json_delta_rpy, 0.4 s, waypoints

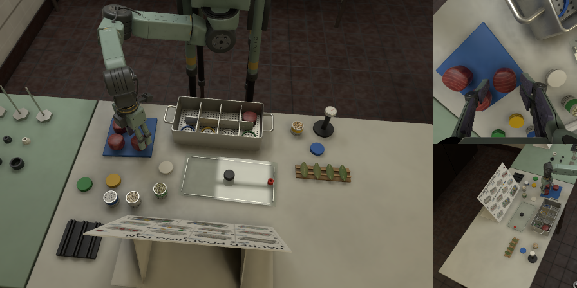R 662 -221 59, 0 0 -100, 58 82 0, 60. Base. Camera 1271 95 933, -57 -6 -82, -10 99 0

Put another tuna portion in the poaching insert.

{"arm": {"position": {"x": 0.0, "y": 0.0, "z": -4.2}, "rotation": {"roll": 0.0, "pitch": -0.1, "yaw": 0.0}, "grip": 0.36}}
